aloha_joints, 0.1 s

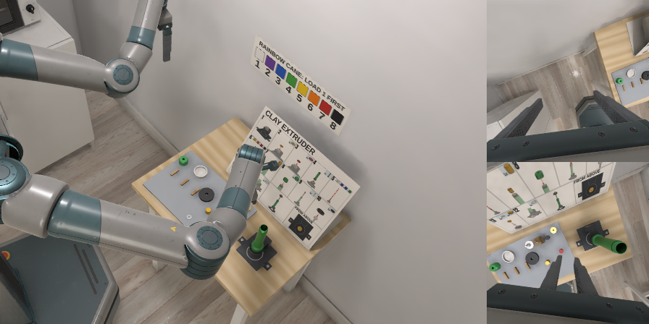R joints 76 44 -92 86 -100 78 -118, 655 -314 163, 0 0 -100, -32 -95 0, 30. L joints 66 -24 51 87 -64 -116 -50, 676 308 310, 0 0 -100, 0 -100 0, 128. Torso joints 806. Base. Camera 146 -857 1434, 39 44 -81, 85 -51 13
[1.158, -0.410, 0.887, 1.515, -1.118, -2.017, -0.867, 1.00, 1.329, 0.769, -1.603, 1.507, -1.739, 1.363, -2.057, 0.24, 0.806, 0.000, 0.000, 0.000]

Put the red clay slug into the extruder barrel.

[1.158, -0.411, 0.887, 1.516, -1.119, -2.017, -0.867, 1.00, 1.238, 0.707, -1.627, 1.454, -1.799, 1.271, -2.026, 0.24, 0.806, 0.000, 0.000, 0.000]
